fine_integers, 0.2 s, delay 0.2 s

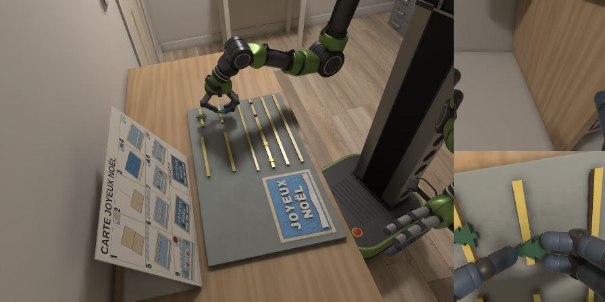R 559 -294 40, 2 -1 -100, -93 36 -3, 21, tips 0 -19 129, 12 19 130, -12 19 131. L 492 370 144, 94 -5 -34, -34 2 -94, 126, tips 0 75 145, 12 -74 147, -12 -74 147. Base. Camera 869 469 776, -25 -61 -76, -88 47 -9
55903,-29402,3991,-17693,25770,-316,2069,0,-1892,12886,1152,1859,13013,-1151,1916,13055,49209,36956,14401,-14323,15062,-10547,12610,0,7509,14541,1151,-7406,14654,-1151,-7406,14654,0,0,0

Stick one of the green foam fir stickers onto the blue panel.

55781,-20087,4862,-17708,25777,-306,1764,0,-1673,12820,1151,1714,12941,-1152,1704,12997,49210,36975,14390,-14333,15061,-10556,12610,0,7496,14548,1152,-7410,14652,-1152,-7410,14652,9,9,3
